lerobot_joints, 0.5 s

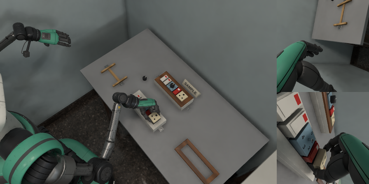R joints 25 23 -17 103 -24 -95 10, 519 -367 62, -18 -65 -74, 96 -27 1, 26, tips 15 18 125, 16 72 125, 7 45 63, -10 43 56, -22 42 51. L joints 33 57 -15 119 62 -73 -27, 517 264 182, 34 25 -91, -59 81 0, 96, tips 15 12 123, 21 -106 124, 4 -106 125, -13 -107 122, -28 -104 102. Torso joints 246. Base. Camera 144 -610 1169, 35 31 -88, 60 -80 -5
{"right_j1.pos": 24.9, "right_j2.pos": 23.3, "right_j3.pos": -16.9, "right_j4.pos": 103.4, "right_j5.pos": -24.0, "right_j6.pos": -95.2, "right_j7.pos": 9.8, "right_grip.pos": 27, "right_thumb_x.pos": 15.2, "right_thumb_y.pos": 17.8, "right_thumb_z.pos": 124.5, "right_index_x.pos": 15.6, "right_index_y.pos": 71.8, "right_index_z.pos": 125.4, "right_middle_x.pos": 6.5, "right_middle_y.pos": 44.9, "right_middle_z.pos": 62.9, "right_ring_x.pos": -9.8, "right_ring_y.pos": 43.5, "right_ring_z.pos": 55.7, "right_little_x.pos": -21.9, "right_little_y.pos": 42.0, "right_little_z.pos": 50.8, "left_j1.pos": 33.0, "left_j2.pos": 57.3, "left_j3.pos": -14.6, "left_j4.pos": 119.3, "left_j5.pos": 61.5, "left_j6.pos": -73.1, "left_j7.pos": -26.6, "left_grip.pos": 100, "left_thumb_x.pos": 15.1, "left_thumb_y.pos": 12.0, "left_thumb_z.pos": 123.1, "left_index_x.pos": 21.1, "left_index_y.pos": -105.7, "left_index_z.pos": 124.2, "left_middle_x.pos": 4.0, "left_middle_y.pos": -106.2, "left_middle_z.pos": 125.3, "left_ring_x.pos": -12.6, "left_ring_y.pos": -106.9, "left_ring_z.pos": 121.5, "left_little_x.pos": -28.1, "left_little_y.pos": -104.4, "left_little_z.pos": 102.2, "t1.pos": 246.1, "forward.pos": 0.0, "left.pos": 0.0, "turn_left.pos": 0.0}

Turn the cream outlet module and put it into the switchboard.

{"right_j1.pos": 25.5, "right_j2.pos": 23.0, "right_j3.pos": -20.6, "right_j4.pos": 99.7, "right_j5.pos": -28.4, "right_j6.pos": -94.9, "right_j7.pos": 10.7, "right_grip.pos": 11, "right_thumb_x.pos": 16.8, "right_thumb_y.pos": 41.5, "right_thumb_z.pos": 119.5, "right_index_x.pos": 18.3, "right_index_y.pos": 49.9, "right_index_z.pos": 119.4, "right_middle_x.pos": 6.5, "right_middle_y.pos": 45.0, "right_middle_z.pos": 62.8, "right_ring_x.pos": -9.9, "right_ring_y.pos": 43.7, "right_ring_z.pos": 55.5, "right_little_x.pos": -21.5, "right_little_y.pos": 42.0, "right_little_z.pos": 50.7, "left_j1.pos": 33.2, "left_j2.pos": 57.2, "left_j3.pos": -14.9, "left_j4.pos": 119.2, "left_j5.pos": 61.4, "left_j6.pos": -73.2, "left_j7.pos": -26.6, "left_grip.pos": 100, "left_thumb_x.pos": 15.0, "left_thumb_y.pos": 12.0, "left_thumb_z.pos": 123.1, "left_index_x.pos": 21.1, "left_index_y.pos": -105.6, "left_index_z.pos": 124.2, "left_middle_x.pos": 4.0, "left_middle_y.pos": -106.2, "left_middle_z.pos": 125.3, "left_ring_x.pos": -12.6, "left_ring_y.pos": -106.9, "left_ring_z.pos": 121.5, "left_little_x.pos": -28.1, "left_little_y.pos": -104.4, "left_little_z.pos": 102.2, "t1.pos": 246.0, "forward.pos": 0.0, "left.pos": -0.1, "turn_left.pos": 0.0}
